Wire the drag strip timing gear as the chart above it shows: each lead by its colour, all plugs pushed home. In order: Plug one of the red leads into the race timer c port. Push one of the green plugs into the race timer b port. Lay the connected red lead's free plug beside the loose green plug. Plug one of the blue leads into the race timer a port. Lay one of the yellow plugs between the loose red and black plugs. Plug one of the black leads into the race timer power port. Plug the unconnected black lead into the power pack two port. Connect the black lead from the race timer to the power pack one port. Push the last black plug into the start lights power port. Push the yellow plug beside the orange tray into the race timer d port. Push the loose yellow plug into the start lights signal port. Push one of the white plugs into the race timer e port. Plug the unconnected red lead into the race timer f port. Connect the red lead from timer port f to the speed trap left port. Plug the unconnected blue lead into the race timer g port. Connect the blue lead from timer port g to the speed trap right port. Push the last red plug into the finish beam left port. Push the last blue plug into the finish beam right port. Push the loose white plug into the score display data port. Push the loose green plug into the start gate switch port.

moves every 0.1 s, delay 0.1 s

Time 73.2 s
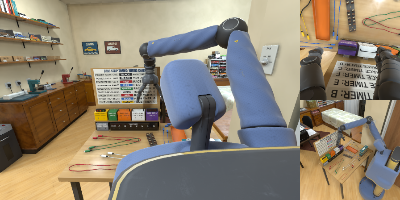C519 R497575484500600500400500495152t500408677i515590678m485590678e585481410

R499499499
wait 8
R499499498501500500500t500501500i500499500m500499500
R499499495503500500500t500509500i500491500m500491500
R499498492506500500500t500512500i500488500m500488500
R499498490507500501500t500511499i500489499m500489499
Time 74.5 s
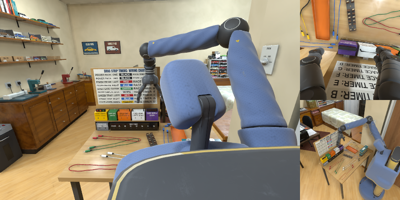C519 R497575482501600504400501495143t500416677i515582679m485582679e587480409

R499498491507500501500t500508499i500490499m500490499
R499499495t500507500i500489500m500489500
Rt500506500i500488500m500488500
R499499499t500506500i500488500m500488500
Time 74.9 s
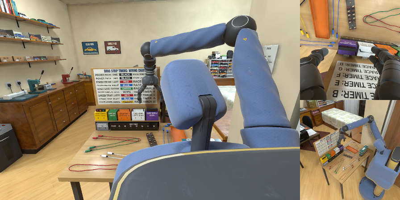C519 R497575480500599511400500495123t500425677i515570678m485570678e591480408

Rt500507500i500488500m500488500
Rt500508500i500488500m500488500
Rt500508500i500488500m500488500
R498498498t500509500i500488499m500488499
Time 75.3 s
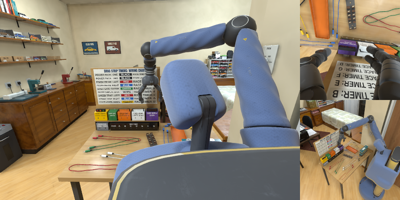C519 R498575480500599510400500495100t500434677i515556678m485556678e591480408

Rt500509500i500488493m500488493
R498498498t500510500i500488488m500488488
Rt500510500i500487484m500487484
Rt500510498i500489488m500489488
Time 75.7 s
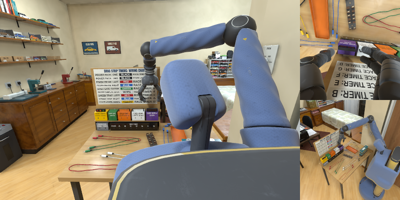C519 R497575480500599510400500495072t500445677i515539669m485539669e591480408

Rt500512491i500490493m500490493
Rt500512486i500491498m500491498
R499498499t500512485i500488500m500488500
R499496499t500511490i500489500m500489500
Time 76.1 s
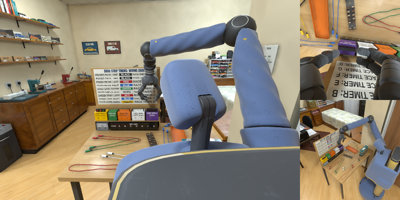C519 R497575480500599510400500495044t500460666i515527660m485527660e591479408

R499493499t500508495i500495500m500495500e500495501
R499489499t500507499i500496500m500496500e500490502
R499486498t500505500e501487503
R499484498t500505500e501486503
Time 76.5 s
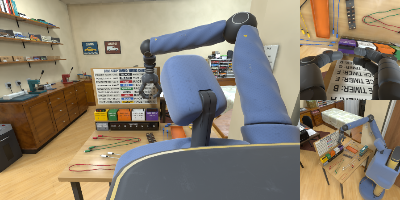C519 R497571480500599510400500495025t500471659i515519660m485519660e591477408

R499481499t500507500e500483502
R499477499t500507500e499481501
R499474499t500506500e499479500
R499471499t500501499i500499499m500499499e499478499
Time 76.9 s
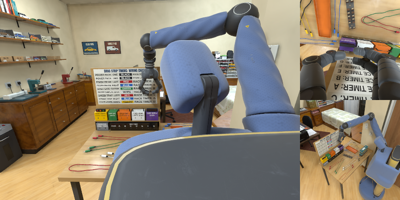C519 R497563480500599510400500495017t500478659i515517660m485517660e591469408

R499475499t500502498i500497499m500497499e499480501
R499478499t500501500i500501500m500501500e499481502
R499479499i500501500m500501500e500481502
R499479498t500501501e500481502
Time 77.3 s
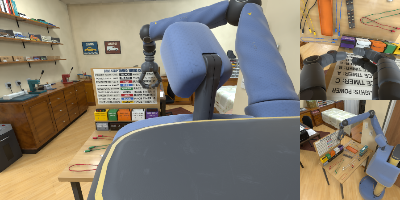C519 R497553480500599510400500495014t500480658i515516660m485516660e591460407

R499478498e500481502
R499479499e500481502
R499478499e500481502
R499479499e500481502
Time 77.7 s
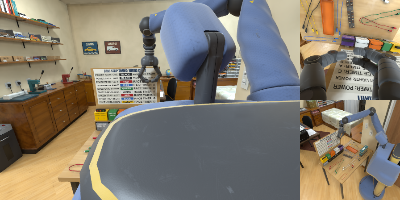C519 R497544480500599510400500495014t500481659i515517660m485517660e591451407

R499478499e500480502
R499479498e500480502
R499477498e500480502
R499477499e500481502
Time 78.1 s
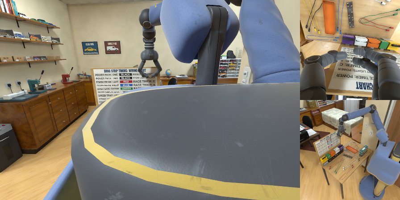C519 R497535480500599510400500495014t500481659i515517660m485517660e591441407

R499478499e499481502
R499479499e499481502
R498479498e500481503
R498477498e500480502
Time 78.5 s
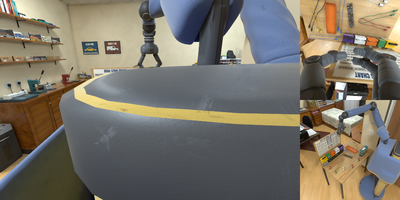C519 R497526480500599510400500495014t500481659i515517660m485517660e591433407

R499478499e500480502
R499477499e499480502
R499477499e500480502
R499477498e500480502
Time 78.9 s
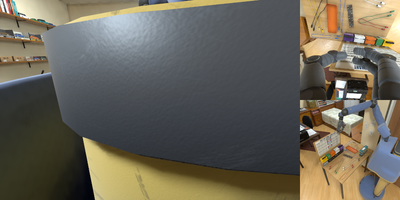C519 R497516480500599510400500495014t500481659i515517660m485517660e591423407

R499478498e500480502
R499477499e499480502
R498477499e499480502
R498477498e499480502
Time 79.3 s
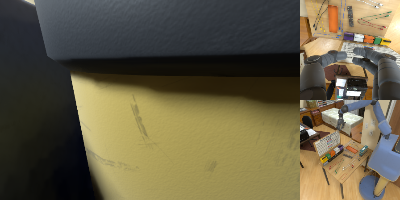C519 R497506480500599510400500495014t500481659i515517660m485517660e591412407

R499477498e500480502
R499477499e500480502
R499477499e499480502
R499478498e499480502
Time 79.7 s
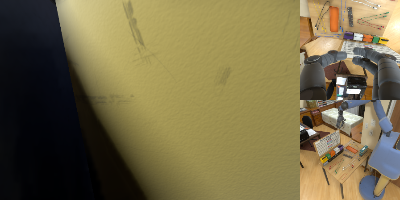C519 R497498480500599510400500495014t500481659i515517660m485517660e591405407

R499478498e500481502
R498478499e500481502
R498477499e499480502
R499479498e499481503
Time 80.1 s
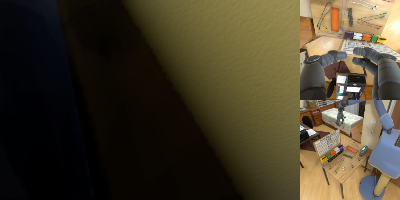C519 R497489480500599510400500495014t500481659i515517660m485517660e591395407

R499478498e500481502
R499478499e500481502
R499480499e500482503
R498483498e500483504
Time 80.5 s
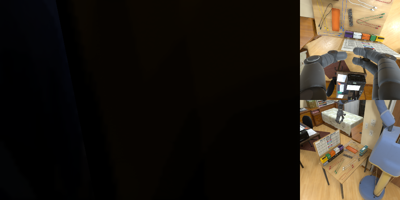C519 R497480480500599510400500495014t500481659i515517660m485517660e591386407

R498487498e500486504
R499490498e500491503
R499493499e500496502
hold
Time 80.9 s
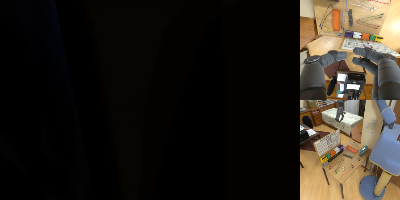C519 R497475480500599510400500495014t500481659i515517660m485517660e591380408

hold
hold
hold
B500502500
B499508500
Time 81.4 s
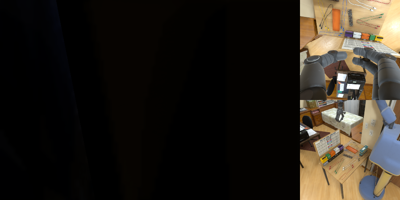C519 R497475480500599510400500495014t500481659i515517660m485517660e591379408

B498516500
B496523500
B495531500
B495539500
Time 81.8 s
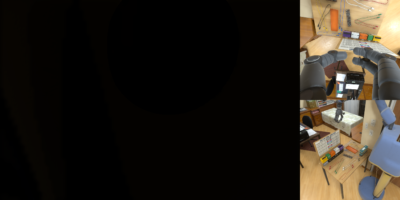C519 R490475479500599510400500495014t500481659i515517660m485517660e584379407

B494546500
B492551500
B492556500
B491561500
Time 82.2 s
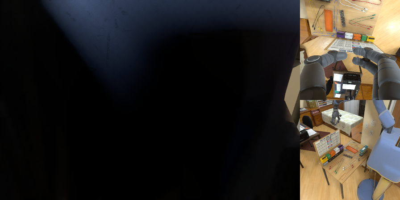C519 R469475475500599510400500495014t500481659i515517660m485517660e565379403

B490566501
B490570501
B491570500
B490571500
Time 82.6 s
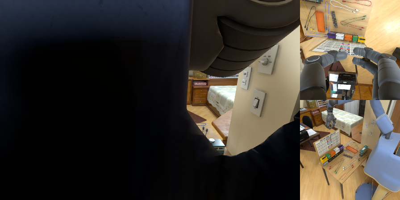C519 R441475470500599510400500495014t500481659i515517660m485517660e538379398

B489571501
B490571501
B490569500
B490568500
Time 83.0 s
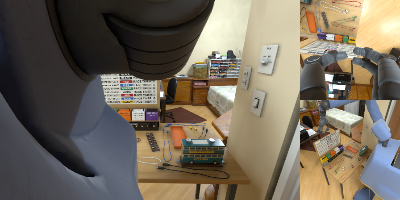C519 R407475463500599510400500495014t500481659i515517660m485517660e501379391

B491564500
B492560500
B492554500
B493548501
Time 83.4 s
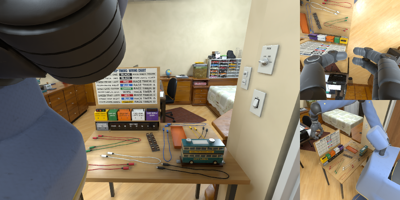C519 R384475459500599510400500495014t500481659i515517660m485517660e481379388

B494542501
B495535500
B496528500
B497520500
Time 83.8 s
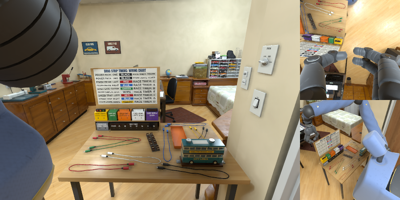C519 R367475456500599510400500495014t500481659i515517660m485517660e463379384

B498512500
hold
hold
R505512499501496500500
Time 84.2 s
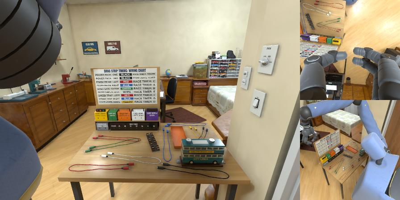C519 R362475455500599510400500495014t500481659i515517660m485517660e457379383

R508527500502491500500
R511543500503485501500e524516516
R514553501504481501500e530520519
R518560500504479501500e533524521
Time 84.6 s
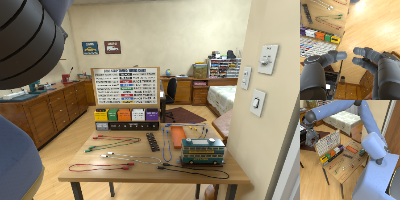C519 R367489456498599513402500479014t500481659i515517660m485518660e463383387

R519562501504478502500e534527522
R519564501504478503500e534529522
R518563501504478503500e532531522
R519564501504478503500e532534522
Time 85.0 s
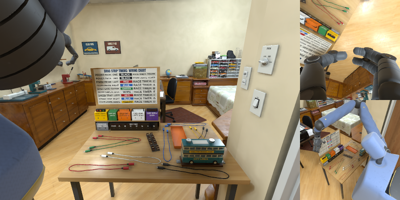C519 R375516457490598517414500449014t500481659i515517660m485518660e476393395

R519562501504478503500e531536521
R520563501503478504500e532539521
R520562502503478504500e531541520
R520563502503478504500e529544519
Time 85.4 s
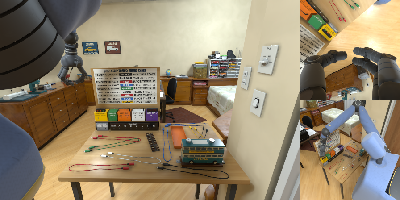C519 R384543458481597516435500424014t500481659i515517660m485518660e488407403

R519563502503479504500e527545518
R517564502502481504500e523546519
R515564502502484504500e517547519
R512566501502487503500e511547519
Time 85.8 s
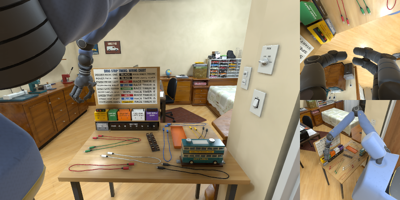C519 R391570460471595512460500408014t500481659i515517660m485518660e498425411

R509566501501490502500e505550520
R507566500501492501500e502548519
R507566500501493501500e499549518
R507563500501493502500e500548515
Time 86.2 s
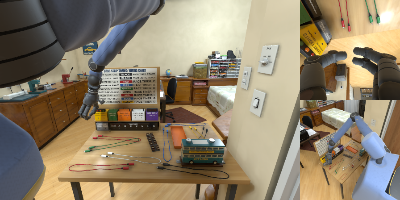C519 R395599460467594508475500403014t500481659i515518660m485518660e500444419

R506556501501494502500
R505545499501495501500e504545509
R503529499501497501500e510538504
R501513499e509524501
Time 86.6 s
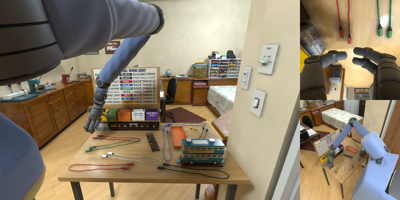C519 R397621460465593506483500401014t500481659i515518660m485518660e500463424

R500504499e505511500
Re502504500
R499499499
hold
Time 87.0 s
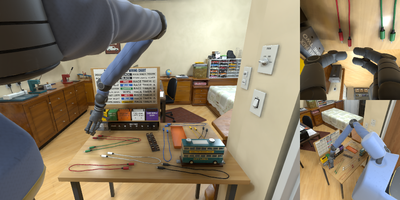C519 R398624460464593506483500401014t500481659i515518660m485518660e503468424

hold
hold
R498502499499498496500e491504504
R497506500499497492500e481506508
R495511501499496488500e470510512
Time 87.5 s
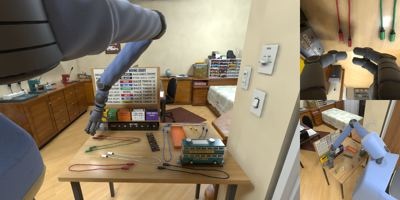C519 R398624460466594505485500401014t500481659i515518660m485518660e501468425

R494513500499495485500e463514514
R493514500499495485500e462516513
R494513500499496486500e467519511
R497513499500497490500e478525508
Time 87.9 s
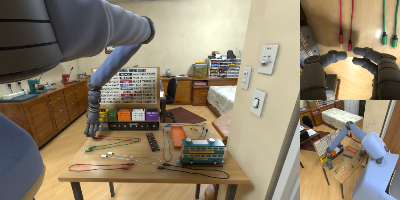C519 R396630461483599501491500400014t500481659i515518660m485518660e488473430

R498513499500499494500e493527504
R499509499e496520502
Re497509501
hold
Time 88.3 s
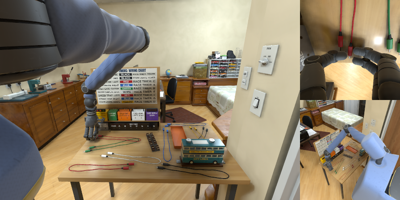C519 R396636461493600500493499400014t500481659i515518660m485518660e483483432

hold
hold
hold
R500500499
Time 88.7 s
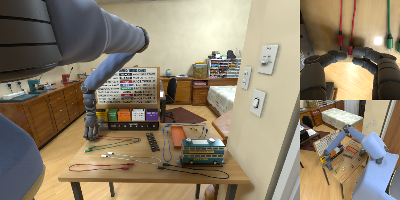C519 R396636461493600500493500400014t500481659i515518660m485518660e483482432

R500501499e505512499
R499502499e508516499
R500502498e506515499
R499500500
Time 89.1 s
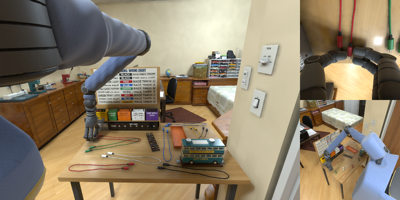C519 R396636461493600500493500400014t500481659i515517660m485518660e485486432

R500504498e502510500
R499502499e501507500
R499502499e500506501
R499502500i500500501
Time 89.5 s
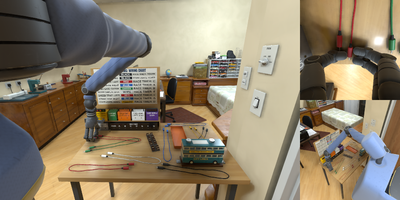C519 R396638461493600500493500400013t500481658i515517659m485518660e486488432

R499499499
R499498499
hold
hold
Ri500501502
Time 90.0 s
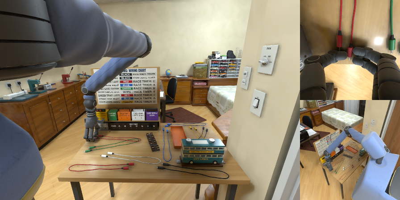C519 R396638461493600500493500400013t500481659i515517660m485518660e486488432

hold
R501499499
R505498499501499500500i500502501
R509497498i500502501
R511498498e514505497
R509498498i500500499e513508497
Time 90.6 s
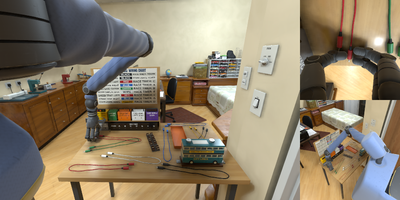C519 R399637461493600501494501400014t500481659i515518661m485518660e488488431

Ri500499499
hold
hold
hold
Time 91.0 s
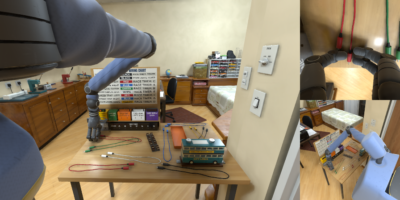C519 R400637461493600501494501400014t500481659i515518660m485518660e491489430

hold
hold
hold
R502499498t500505500i500495500m500496500
R503499498
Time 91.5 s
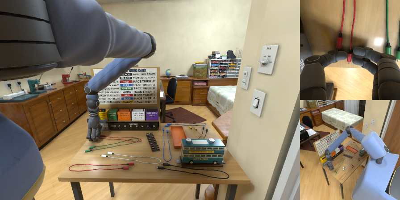C519 R400637461493600501494501400014t500481659i515518660m485518660e491489430

R502499498i500495500m500496500
Rt500504500i500495500m500495500
Rt500499500i500495500m500500501
Rt500501498i500498499m500498499
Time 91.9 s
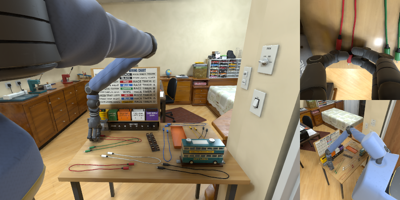C519 R401637460493600501494501400005t500486659i515513660m485514660e492489430

Rt500503497i500497498m500497498
Rt500504498
Rm500497499
hold
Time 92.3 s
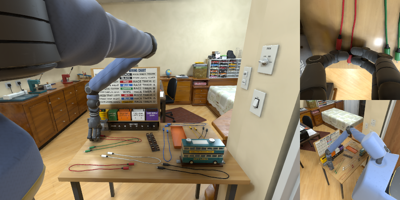C519 R401637460493600501494501400004t500485658i515511660m485513660e492489430

Rt500505498i500497498
Rm500496498
hold
Rt500506497i500496498m500495498
hold
